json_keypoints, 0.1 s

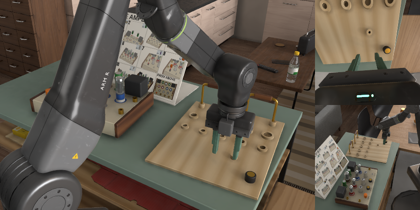R 471 230 76, 0 1 -100, 85 -52 -1, 43. Base. Camera 233 -451 610, 7 87 -49, 100 -8 1
{"arm": {"points": [471.1, 228.8, 195.5, 443.5, 246.2, 75.8, 497.7, 213.2, 75.3]}, "base": [0.0, 0.0, 0.000]}

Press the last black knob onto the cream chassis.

{"arm": {"points": [508.8, 203.3, 185.7, 482.1, 220.2, 65.7, 536.3, 187.2, 65.7]}, "base": [0.1, -0.2, 0.000]}
